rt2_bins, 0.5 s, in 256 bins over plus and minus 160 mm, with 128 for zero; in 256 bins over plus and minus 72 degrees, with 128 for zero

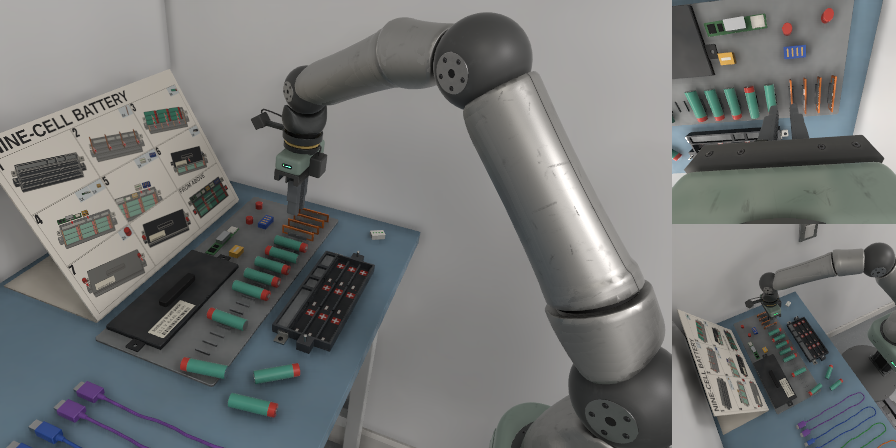R 567 -292 886, 5 0 -100, 0 -100 0, 16. Camera 229 459 1379, 27 -80 -54, -93 -37 8

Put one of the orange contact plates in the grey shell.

0 140 117 102 129 133 128 218
